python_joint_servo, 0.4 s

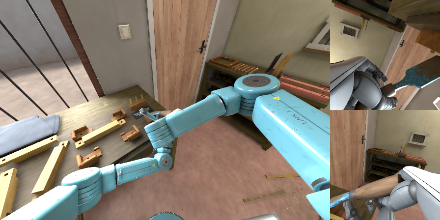R joints 96 15 -108 116 40 -115 173, 496 -92 187, 57 10 -82, 41 -89 17, 0, tips 15 46 122, 22 53 125, 4 51 123. L joints 48 0 -91 68 -79 -68 13, 552 -64 161, 82 32 46, -37 93 0, 26, tips 15 -18 125, 15 -75 126, 6 -44 74. Torso joints 315. Base. Head -9 43. Camera 147 -13 576, 72 -11 -68, -15 -99 0
right.servo_j([1.667, 0.262, -1.879, 2.023, 0.700, -2.012, 3.012])
right.gripper.move(0.000)
right.move_thumb(0.015, 0.046, 0.122)
right.move_index(0.022, 0.053, 0.125)
right.move_middle(0.004, 0.051, 0.123)
left.servo_j([0.846, 0.006, -1.595, 1.185, -1.380, -1.186, 0.230])
left.gripper.move(0.026)
left.move_thumb(0.015, -0.018, 0.125)
left.move_index(0.015, -0.075, 0.126)
left.move_middle(0.006, -0.044, 0.074)
torso.move(0.315)
base.move(0.000, 0.000, 0.000)
head.move(-0.151, 0.749)

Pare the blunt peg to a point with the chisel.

right.move_thumb(0.019, 0.060, 0.116)
right.move_index(0.020, 0.040, 0.119)
right.move_middle(0.004, 0.047, 0.121)
left.gripper.move(0.013)
left.move_thumb(0.015, -0.027, 0.125)
left.move_index(0.015, -0.065, 0.126)
